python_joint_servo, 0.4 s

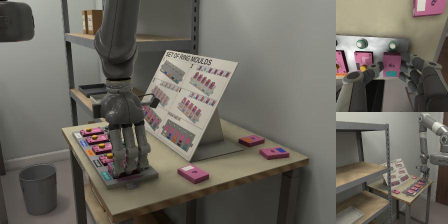R joints 28 54 -1 137 8 -14 60, 324 -156 42, 0 -4 -100, 0 -100 4, 40, tips 0 -33 175, 30 30 178, 0 30 177, -30 30 178. Torso joints 981. Base. Camera 95 -827 376, 45 85 -28, 89 -46 0
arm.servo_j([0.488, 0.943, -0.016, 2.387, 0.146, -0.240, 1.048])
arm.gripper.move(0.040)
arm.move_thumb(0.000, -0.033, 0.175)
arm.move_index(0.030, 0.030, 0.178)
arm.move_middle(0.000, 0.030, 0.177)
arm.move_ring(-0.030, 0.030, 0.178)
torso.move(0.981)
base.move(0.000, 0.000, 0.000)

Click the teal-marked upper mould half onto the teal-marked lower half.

arm.servo_j([0.488, 0.934, -0.015, 2.391, 0.145, -0.232, 1.046])
arm.gripper.move(0.024)
arm.move_thumb(0.000, -0.007, 0.166)
arm.move_index(0.030, 0.015, 0.174)
arm.move_middle(0.000, 0.016, 0.174)
arm.move_ring(-0.030, 0.015, 0.174)
torso.move(0.980)
